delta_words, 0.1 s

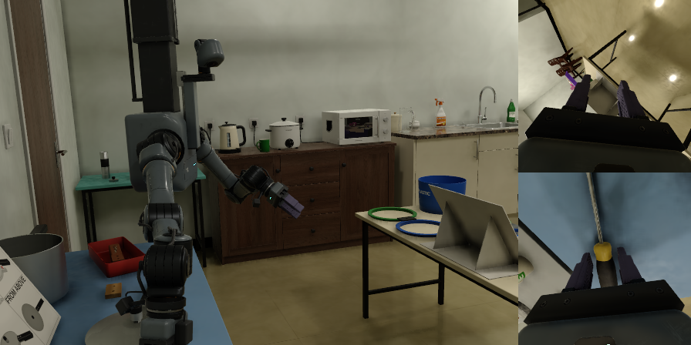R -186 493 717, -6 97 -25, 21 26 94, 44. L 122 438 1638, 74 60 -30, -17 60 78, 48. Base. Camera 513, -1 17 98, 100 4 0

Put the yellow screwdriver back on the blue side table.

R right 0 tipaway 0 close 1 L right 0 B500500500
